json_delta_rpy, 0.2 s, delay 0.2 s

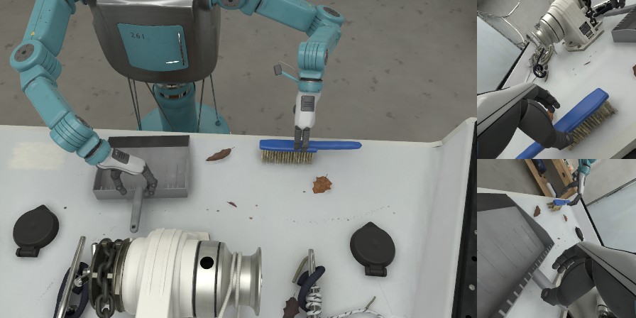R 658 26 883, 26 2 -97, -8 100 0, 44, tips 15 18 124, 21 76 125, 4 78 125. L 472 444 890, 0 0 -100, -100 0 0, 55, tips 15 -12 125, 21 -82 126, 4 -82 125. Camera 1185 303 1795, -57 -2 -82, -5 100 1

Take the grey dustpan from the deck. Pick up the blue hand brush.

{"right": {"position": {"x": -0.6, "y": 0.2, "z": -11.3}, "grip": 0.33, "index": {"index_x": 0.0, "index_y": -2.0, "index_z": 0.0}, "middle": {"middle_x": 0.0, "middle_y": -2.2, "middle_z": 0.0}}, "left": {"position": {"x": 0.8, "y": -0.4, "z": -11.5}, "grip": 0.47, "thumb": {"thumb_x": 0.0, "thumb_y": -0.2, "thumb_z": -0.4}, "index": {"index_x": 0.0, "index_y": 2.8, "index_z": -0.5}, "middle": {"middle_x": 0.0, "middle_y": 4.5, "middle_z": 0.0}}}
